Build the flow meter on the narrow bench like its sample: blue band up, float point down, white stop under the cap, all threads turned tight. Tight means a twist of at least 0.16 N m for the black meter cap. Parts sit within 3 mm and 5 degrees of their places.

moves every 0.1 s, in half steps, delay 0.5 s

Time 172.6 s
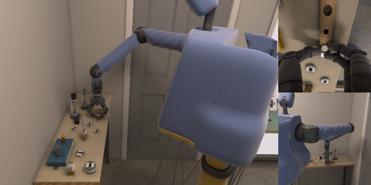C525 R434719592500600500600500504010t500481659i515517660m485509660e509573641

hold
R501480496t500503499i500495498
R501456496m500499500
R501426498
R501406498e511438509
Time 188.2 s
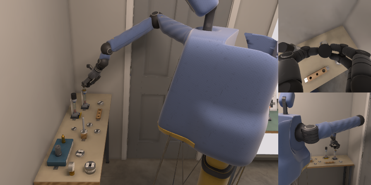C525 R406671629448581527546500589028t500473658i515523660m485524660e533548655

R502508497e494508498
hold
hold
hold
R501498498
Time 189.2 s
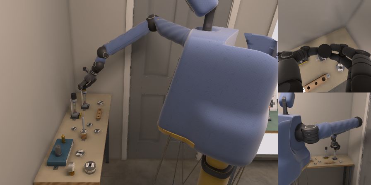C525 R399678632447581527545500589028t500473658i515523660m485524660e529553653

R501510496
R500498497
hold
hold
hold
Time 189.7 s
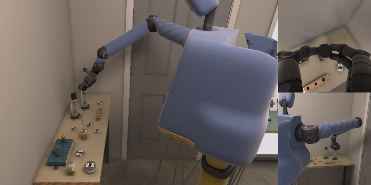C525 R400680632447581527545500589028t500473658i515523660m485524660e528554653

hold
hold
R500496497
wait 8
Rt500505499i500496499m500494497
Rt500501500i500499500m500498500
Rt500499500i500501500m500501500
Rt500497500i500502500m500503500
R501498498t500496500i500503500m500504500
Rt500495500i500507500m500506500
Ri500507500m500506500
hold
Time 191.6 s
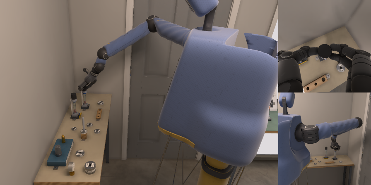C525 R400680632447581527545500589031t500471659i515524660m485525660e529555653

R501496496498500496500i500503500
R498496496494498485500
R497494498489498474500
R498494496486500469500
R499494494484502468500
R502494497484502468500
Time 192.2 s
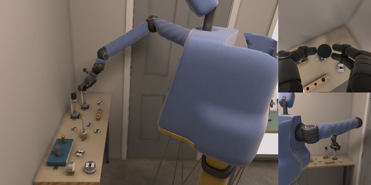C525 R400681632448581527545500589043t500466659i515532660m485532660e528554653

R502492497486500469500t500504500i500496500m500497500
R501492498486500469500i500499500m500499500
R500494497487500467500t500502500i500499500
R501494496487500467500t500502500i500499500m500499500
R499494494487494470500t500499500i500499500
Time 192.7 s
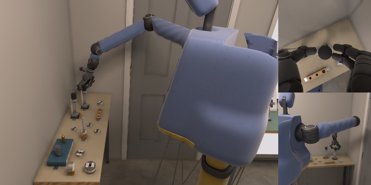C525 R400681632468593516545500589044t500466659i515533660m485532660e519551647

R501496496493474482500t500504500i500495500m500495500
R502496497499464494500t500504500i500495500m500495500
R504494498501476498500i500495500m500495500
Rt500499500i500495500m500495500
R501498498t500498500i500495500m500495500
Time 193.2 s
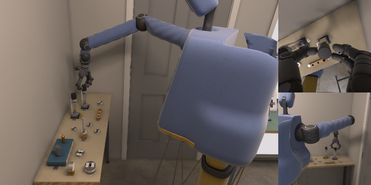C525 R401680631495600502544500590039t500469659i515530660m485531660e504552635

Ri500499500m500501500
R501498496500512500500t500504498i500499499m500499499
R501498496500552500500t500508497i500497498m500497498
R501498496502588501500i500495497m500494497
R502498497502604501500i500495498m500494498
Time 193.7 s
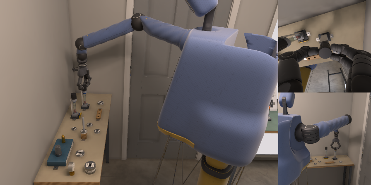C525 R401679631500600500527500596030t500472659i515525660m485525660e502550633

R502496497500606500500t500505498i500494498m500493498
R501496496500604500500t500506497i500493497m500493497e496536499
R502498494500602500500i500494497
R502498494502600501500t500508497i500492497m500491497
R502496494503600500500
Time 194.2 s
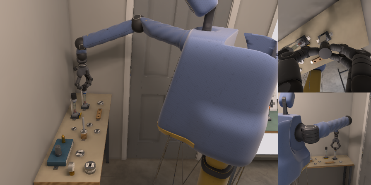C525 R401680631500600500566500575027t500474658i515523660m485524660e504556635

R499496494500600500500
R499498494500600500500
R499498494502600501500
R499498494503600500500
R499498494500600500500e494524495
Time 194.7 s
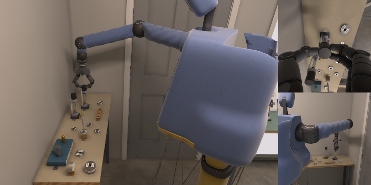C525 R401680632500600500599500487027t500474658i515522660m485523660e505564637

R498498493500600500500
R498498493503600500500
R498498493503598500500
R496498495502596501500
R498498496502596501500
